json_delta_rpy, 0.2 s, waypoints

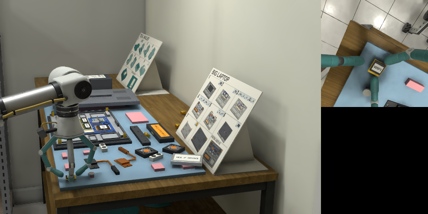R 391 -460 3, -1 -1 -100, 5 100 -1, 39, tips 0 -26 167, 23 13 167, -22 13 168. Base. Camera 255 -1649 553, 31 91 -27, 95 -32 1

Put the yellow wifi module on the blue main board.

{"arm": {"position": {"x": -0.4, "y": -0.2, "z": -1.3}, "grip": 0.15, "thumb": {"thumb_x": 0.0, "thumb_y": 5.0, "thumb_z": 0.0}, "index": {"index_x": -5.0, "index_y": -2.5, "index_z": 0.0}, "middle": {"middle_x": 4.5, "middle_y": -3.0, "middle_z": 0.0}}}
